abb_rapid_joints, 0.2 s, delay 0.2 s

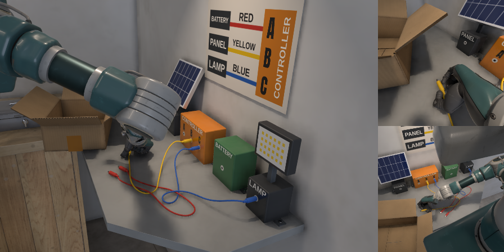R joints 64 41 -109 107 -146 19 -109, 405 45 906, -27 40 -88, 82 57 1, 10, tips 19 29 106, 18 64 107, 7 44 74, -10 40 66, -21 39 60. Torso joints 843. Base. Camera 87 -869 1410, 48 79 -38, 86 -51 3
MoveAbsJ [64.4,41.0,-109.5,107.3,-146.0,19.4,-108.7], vmax, fine, tool0;
g_MoveTo 9.9;
Set_thumb [18.5,29.0,105.7];
Set_index [17.6,64.2,107.4];
Set_middle [6.5,43.7,73.7];
Set_ring [-9.7,40.2,65.9];
Set_little [-21.4,38.7,59.7];
Set_torso [842.7];
Set_base [0.0,0.0,0.0];

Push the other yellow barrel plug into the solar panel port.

MoveAbsJ [63.4,41.3,-108.3,107.4,-144.8,19.9,-110.5], vmax, fine, tool0;
g_MoveTo 2.5;
Set_thumb [17.4,33.0,105.9];
Set_index [18.4,56.5,107.6];
Set_middle [6.5,43.7,73.8];
Set_ring [-9.7,40.2,65.6];
Set_little [-21.3,38.6,59.7];
